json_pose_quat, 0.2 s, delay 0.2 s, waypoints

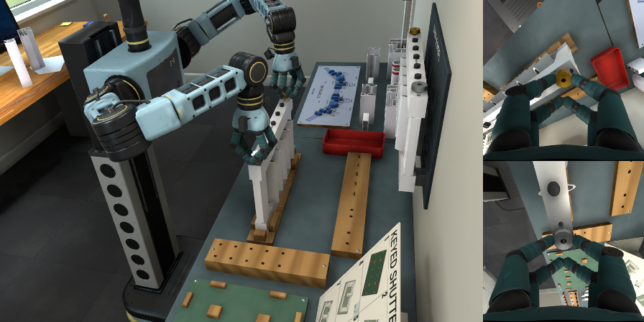R 441 -220 253, -1 -8 -100, 99 -15 0, 22, tips 18 -19 130, 19 19 130, -19 6 126, -19 -6 126. L 454 130 253, 7 -5 -100, 58 81 0, 18, tips 19 17 130, 19 -17 130, -19 -6 126, -19 6 126. Base. Camera 733 -1051 834, -30 77 -56, 95 30 -10
{"right": {"position": [0.441, -0.220, 0.253], "rotation": [0.028, 0.758, 0.651, -0.030], "gripper": 0.022, "thumb": [0.018, -0.019, 0.130], "index": [0.019, 0.019, 0.130], "middle": [-0.019, 0.006, 0.126], "ring": [-0.019, -0.006, 0.126]}, "left": {"position": [0.454, 0.130, 0.253], "rotation": [0.040, 0.305, 0.951, -0.013], "gripper": 0.018, "thumb": [0.019, 0.017, 0.130], "index": [0.019, -0.017, 0.130], "middle": [-0.019, -0.006, 0.126], "ring": [-0.019, 0.006, 0.126]}, "base": [0.000, 0.000, 0.000]}

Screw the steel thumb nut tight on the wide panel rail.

{"right": {"position": [0.426, -0.208, 0.254], "rotation": [0.007, 0.988, 0.148, -0.040], "gripper": 0.007, "thumb": [0.018, -0.008, 0.127], "index": [0.019, 0.002, 0.124], "middle": [-0.019, 0.003, 0.125], "ring": [-0.019, -0.003, 0.125]}, "left": {"position": [0.436, 0.123, 0.254], "rotation": [0.026, 0.761, 0.647, -0.035], "gripper": 0.004, "thumb": [0.019, 0.003, 0.124], "index": [0.019, 0.005, 0.121], "middle": [-0.019, 0.004, 0.121], "ring": [-0.019, -0.005, 0.121]}, "base": [0.001, 0.000, 0.000]}
